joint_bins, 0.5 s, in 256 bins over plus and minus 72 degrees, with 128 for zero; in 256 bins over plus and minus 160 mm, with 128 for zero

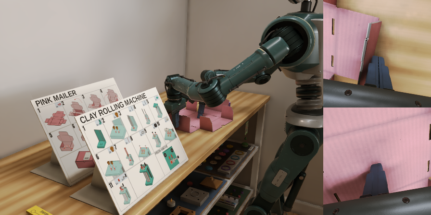R joints 38 17 -54 82 47 -81 54, 468 -40 16, 5 25 -97, 12 96 26, 0. L joints 47 30 -59 78 59 -85 30, 497 175 31, -2 -11 -99, 13 99 -11, 0. Torso joints 467. Base. Camera -160 1498 570, 46 -84 -30, -87 -49 2

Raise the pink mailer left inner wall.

128 128 128 128 128 128 128 0 130 124 124 128 122 123 134 12 128 128 128 128
